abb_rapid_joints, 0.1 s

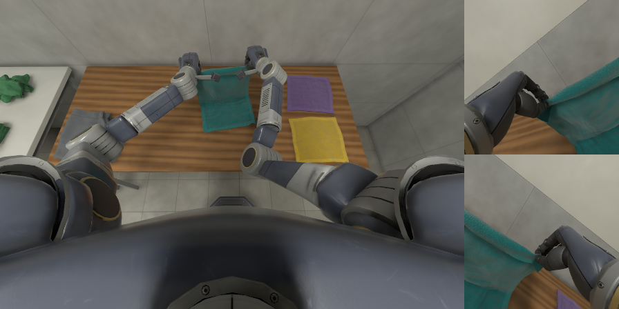R joints -35 44 52 62 9 -33 -43, 724 -71 1068, 48 16 -86, 84 17 51, 0, tips 15 38 125, 21 52 126, 4 52 125, -12 47 121, -28 49 109. L joints 34 53 -85 75 -11 -46 78, 690 148 1068, 51 -1 -86, -86 -10 -51, 0, tips 16 -36 124, 21 -51 126, 8 -50 126, -13 -47 121, -28 -49 110. Torso joints 765. Base. Head 0 69. Camera 91 1 1600, 36 0 -93, 0 -100 0
T_ROB_R: MoveAbsJ [-35.3,44.0,52.3,61.8,8.7,-33.3,-42.9], vmax, fine, tool0;
T_ROB_R: g_MoveTo 0.0;
T_ROB_R: Set_thumb [14.9,38.4,124.5];
T_ROB_R: Set_index [20.9,52.3,126.2];
T_ROB_R: Set_middle [4.2,51.7,125.2];
T_ROB_R: Set_ring [-12.3,46.8,121.5];
T_ROB_R: Set_little [-27.8,48.8,109.3];
T_ROB_L: MoveAbsJ [34.3,52.7,-84.7,75.2,-10.9,-46.0,78.4], vmax, fine, tool0;
T_ROB_L: g_MoveTo 0.0;
T_ROB_L: Set_thumb [15.5,-35.7,124.4];
T_ROB_L: Set_index [21.5,-51.5,126.0];
T_ROB_L: Set_middle [7.8,-49.9,126.1];
T_ROB_L: Set_ring [-12.7,-46.9,121.3];
T_ROB_L: Set_little [-27.6,-49.3,109.6];
Set_torso [765.4];
Set_base [0.0,0.0,0.0];
Set_head [-0.1,68.8];

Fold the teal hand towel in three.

T_ROB_R: MoveAbsJ [-35.5,44.7,52.1,63.1,8.1,-34.4,-42.3], vmax, fine, tool0;
T_ROB_R: Set_thumb [19.3,71.9,107.4];
T_ROB_R: Set_index [18.5,31.7,116.8];
T_ROB_R: Set_middle [4.7,43.0,120.3];
T_ROB_R: Set_ring [-12.3,46.7,121.3];
T_ROB_R: Set_little [-27.8,49.5,109.2];
T_ROB_L: MoveAbsJ [34.2,53.7,-84.0,76.3,-9.3,-47.1,77.1], vmax, fine, tool0;
T_ROB_L: Set_thumb [19.3,-69.7,108.4];
T_ROB_L: Set_index [18.8,-29.5,115.6];
T_ROB_L: Set_middle [5.3,-39.3,120.5];
T_ROB_L: Set_ring [-12.6,-47.6,121.2];
T_ROB_L: Set_little [-27.5,-49.2,109.6];
Set_base [0.1,0.2,0.0];
Set_head [0.0,68.7];
